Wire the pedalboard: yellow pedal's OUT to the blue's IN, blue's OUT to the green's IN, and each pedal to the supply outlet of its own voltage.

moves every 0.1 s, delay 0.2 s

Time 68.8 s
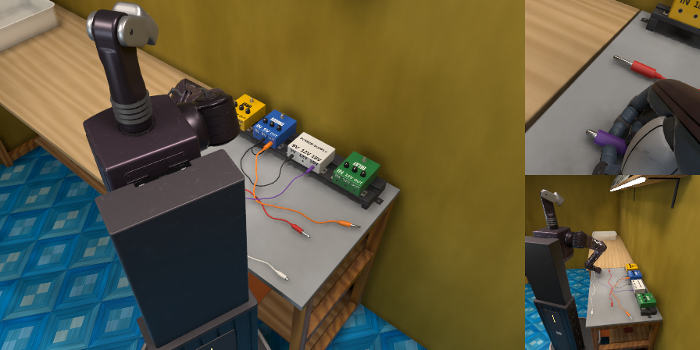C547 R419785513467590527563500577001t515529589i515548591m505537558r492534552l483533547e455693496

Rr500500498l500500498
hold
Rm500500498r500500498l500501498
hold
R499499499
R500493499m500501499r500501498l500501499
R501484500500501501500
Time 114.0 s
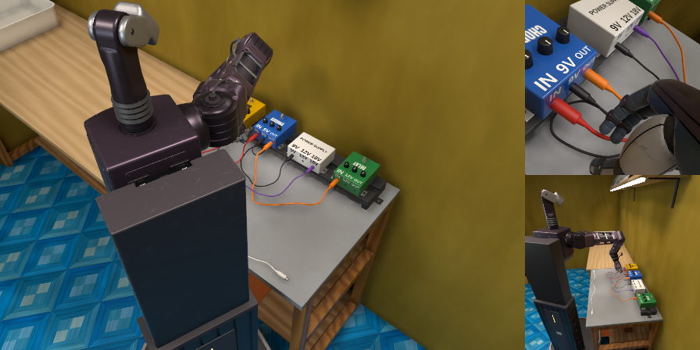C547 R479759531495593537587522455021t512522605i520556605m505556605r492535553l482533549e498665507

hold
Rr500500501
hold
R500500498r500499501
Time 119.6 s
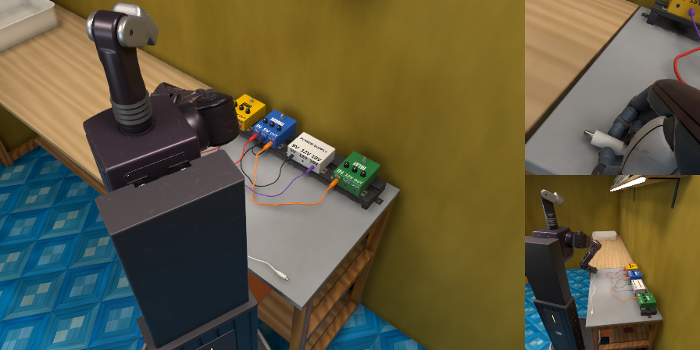C547 R411785505468591528566500575004t515526590i515548591m505537562r492534555l482533550e443692491

Rt500505499i500496499m500500497r500500498l501501498
Rt500503500i500497500r500500498
Rm500500497r500500498l500500498
Rt501505498i501496498r500500498l500500498
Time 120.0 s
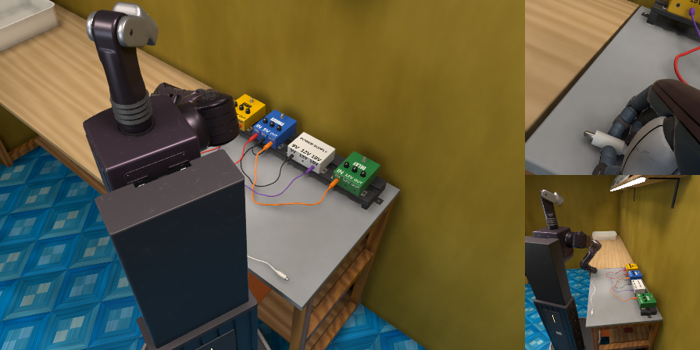C547 R411785505468591528566500575002t515527590i516547591m505537558r492534552l483533547e443692491

Rt501506498i501495497m500500498r500500498
Rt501507497i501494496m500500498r500500498l500500498
Rt500504499i500497499m500500498r500501498l500501498
R500496500m500501498
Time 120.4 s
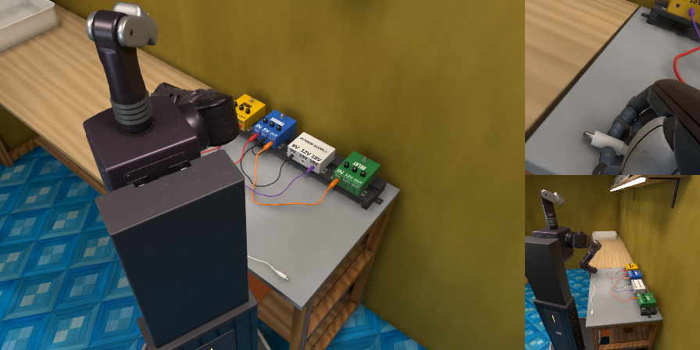C547 R411785505468591528566500575002t515527590i516547591m505537555r492534550l482533545e443692491

R501488499500500501500
R507477499497503504500i501496498r499501499l500501500
R519467499492508507500m500500501
R535464498488514511500
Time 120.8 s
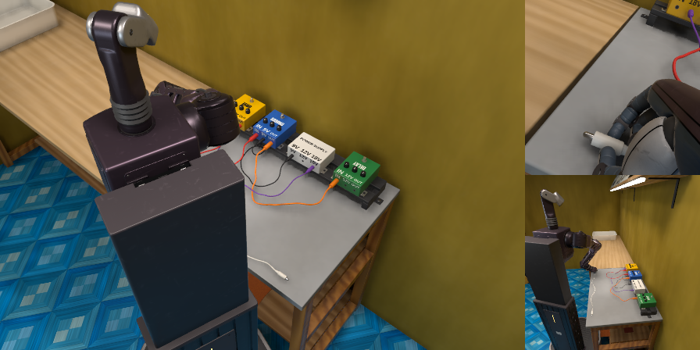C547 R411782504467591527566501575003t515527590i515547592m505538553r492534548l482534543e445688494

R551468497487520513500t501505498i501495497r500501499
R563475496489525514500t501506497i501494496m500500499
R568482495491527513500t501507497i501493496l500500499
R569488495494528511500t501508496e571489506
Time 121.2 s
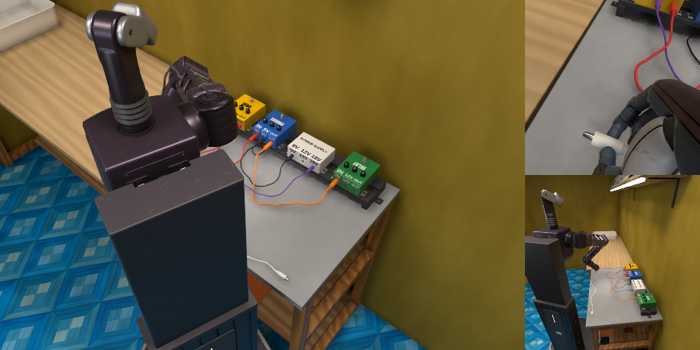C547 R423770504460589521577520561003t515527590i516547592m505538554r491535548l482535543e459679504

R569491495496528508500t501509496i501492496
R569493495498528505500
R568495495499528503500t501509496i502491495
R570497495500528501500t501508497i502492496e567498477
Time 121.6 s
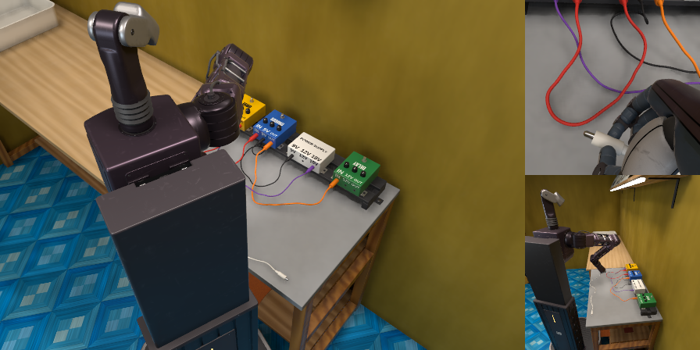C547 R455764503456584531590538522002t515528590i515547591m506538553r491536547l482535543e495673506

R569499496500528499500t501505498i501495498e565499471
R569500497500528497500t501504499i500496499e556497469
R569501498500528494500i499496498l500500501e549496468
R568503499499527492500m500500501r500500501
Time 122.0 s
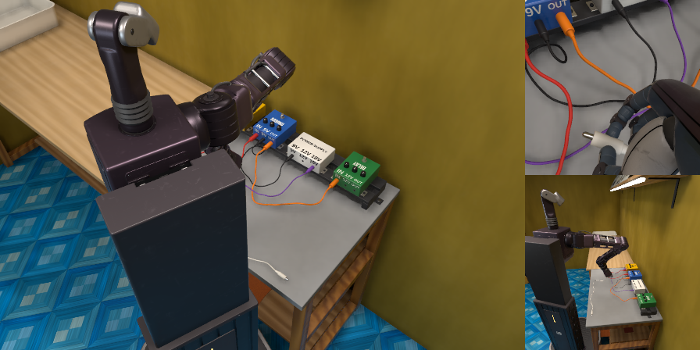C547 R480763502468584544591540490002t515528590i517547592m505538553r491536547l482535543e515672499

R568505499497527489500
R565507500494526487500t501505498
R558510502492523485500t501506497i501494497
R545513504492518486500t501507497m500500499r500500499
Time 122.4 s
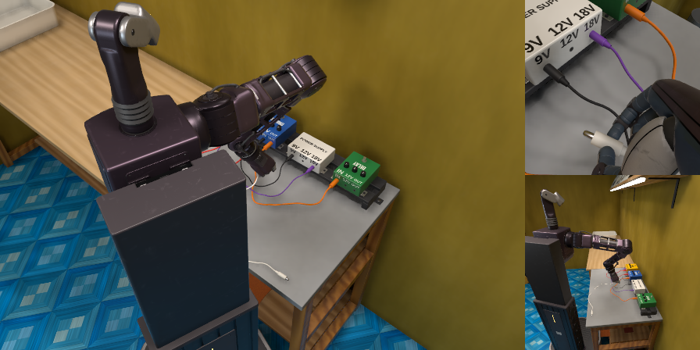C547 R512764501499587549583528451003t515527591i515547592m505538554r491536548l481535543e532670487

R530516506493511489500t501508496i502493496l501500499
R514513505495505494500t501509496i502492495
R504507503t501510496i502491495
R500501500499500499500t500508497i500492496
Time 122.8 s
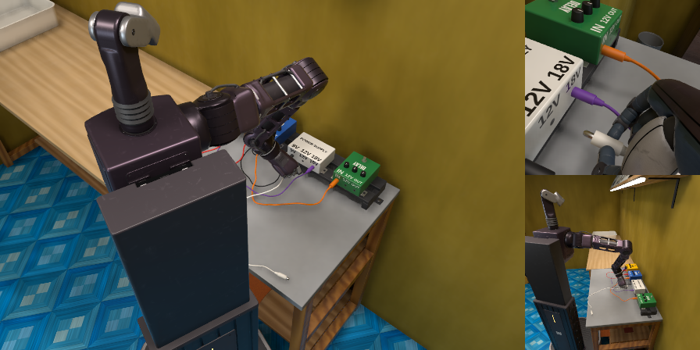C547 R530770503524590538573509432002t516527590i516547592m506538553r492536547l482535543e529673489

Rt501505498i499495497
Rt501504498i498496498
Rm500500501l500500501
Rt500505498i501495498r500500501
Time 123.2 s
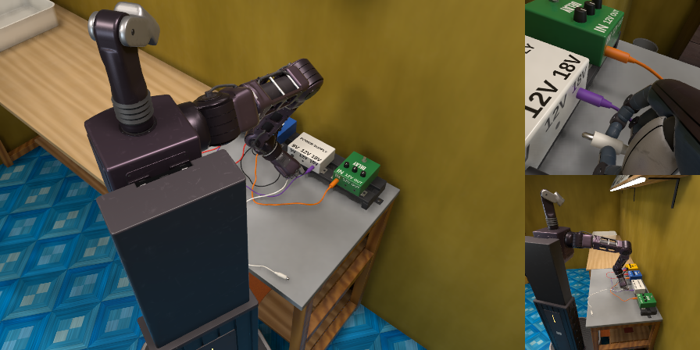C547 R531771503525590536573507432002t515527591i516547592m506538553r492536547l482535543e529673489

R500499501
R504499506499499501500
R508499512497498502500
R508500512
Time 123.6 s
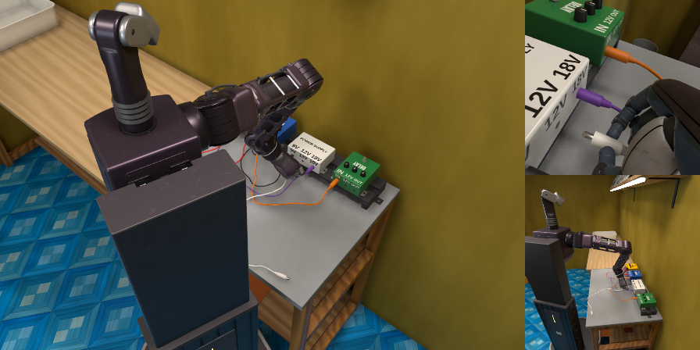C547 R531771504525590536573507432003t515527591i516547592m505538554r492536548l482535543e529673489

R505500507
R503499504
R502499503
R501499502
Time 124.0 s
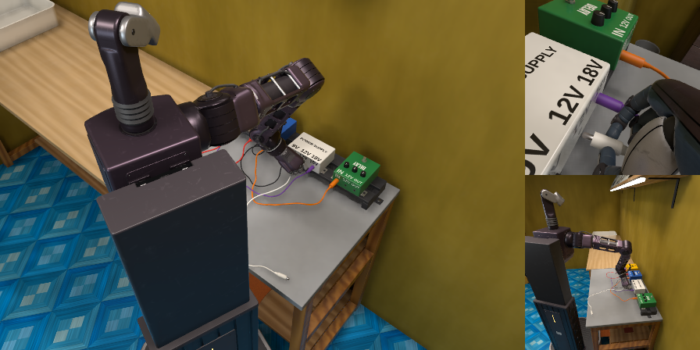C547 R534771507523591534574506433003t515527591i517547592m505538554r492536548l482535544e529672489

Rt501506498i500494497
Rt501507497i500493496r500500499
Rt501508497
Rt501509496i502492495m500500499l500500499
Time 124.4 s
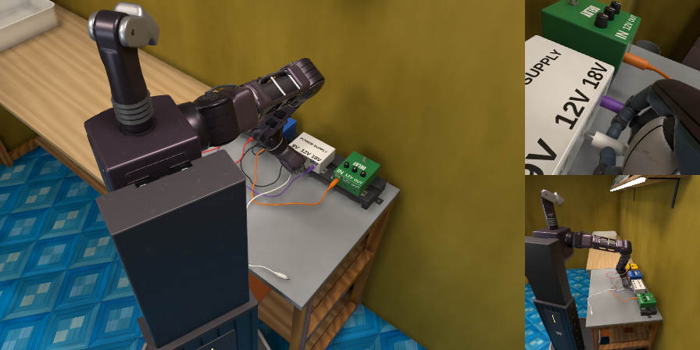C547 R535771508523591534574507433003t514527591i516547592m505538554r492536548l482535544e529672489

Rt502515492i503486491m500499500l501500500
R500499501t504522487i505480485
R500499502t504524484i505478482
R500499503i505478482m500501500
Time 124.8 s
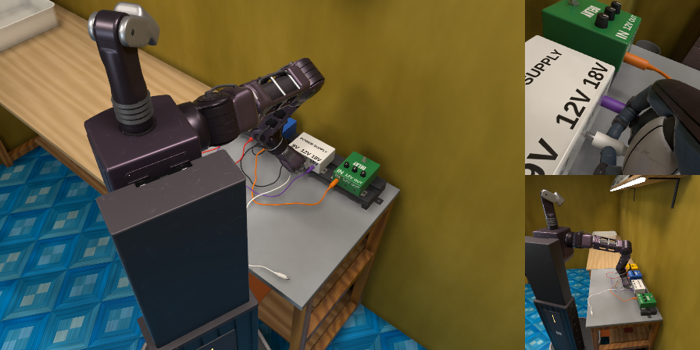C547 R535771508523591534574507433002t514528590i516547592m506538553r492536547l482535543e529672489

R501499504m500501499
R502499505l500500499
R503499506
R503499507
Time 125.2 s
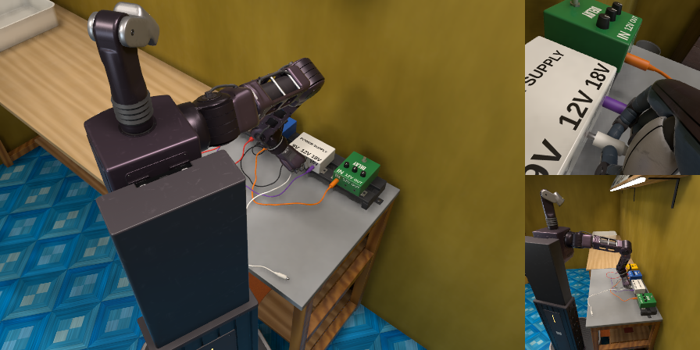C547 R535771509523591534574506433001t513529590i515547592m506538553r492536547l482535543e529672489

R503499508
R503500508
R502500507
hold
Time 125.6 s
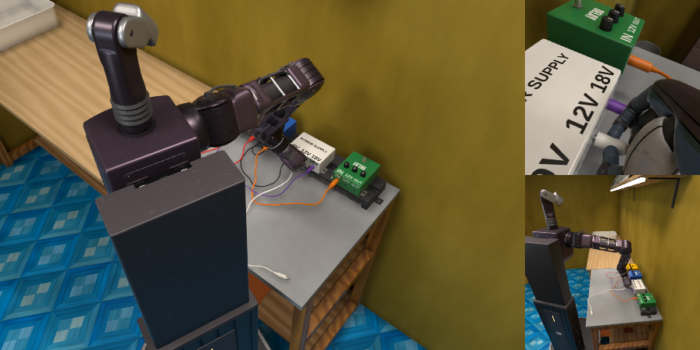C547 R536771510523591534574507433000t513529590i515547592m506538553r492536547l482535543e529672489

hold
R499499501
R498499497
Ri506477480r500501500
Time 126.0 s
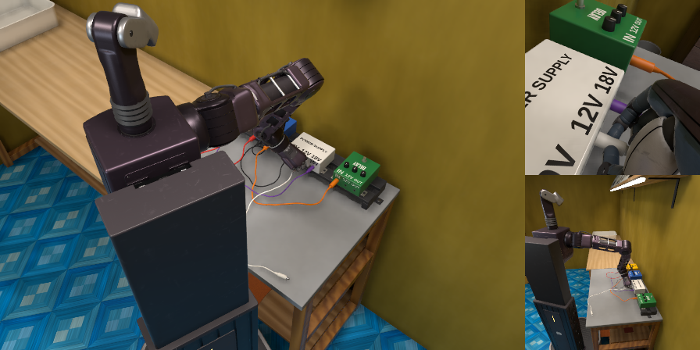C547 R536771510523591534574507433000t512530590i515547592m506538553r492536547l482535542e529672489

R498499498
Rt504519488i505480485r500501499
Rt504515491i504484488m500500499l499501499
Rt503513492i503485490
Rt501507497i501492496l500501500
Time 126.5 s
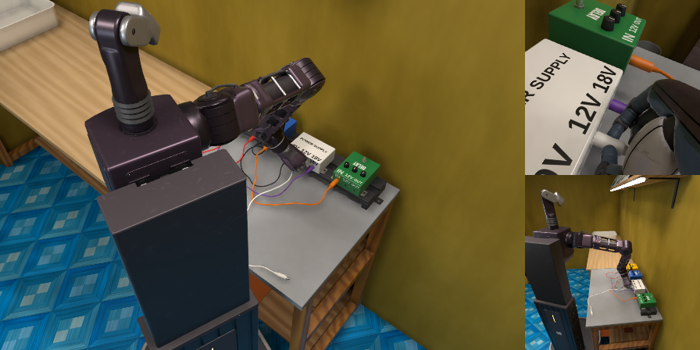C547 R536771510523591534574507433001t514529591i515547592m506538553r492536547l482535542e530672489

Rt499500500i500499500m500500501r500500501l501500501
R499499500t499498500i500502500m500500501
Rt500497499i500504499
Rt500494499i499509499m500499502r500500501l500498502
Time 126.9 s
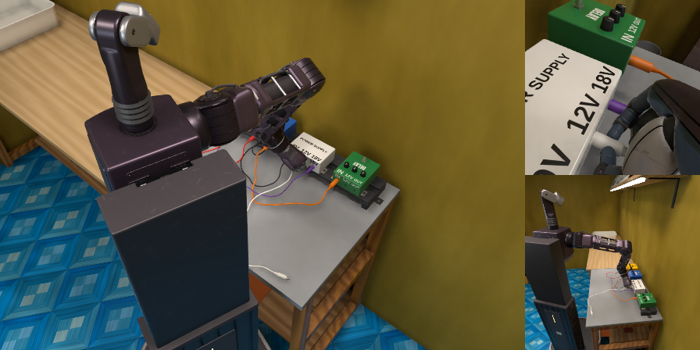C547 R536771510523591534574507433004t514527591i515548593m506538553r492537547l482536542e530672489

Ri499508499m500499506r500497503l500499502
Rt500498500i499505499m500498506r500499503l501498504
Ri500501500m500499506r500498505l500499503
Rm500500504r500499504l501498503
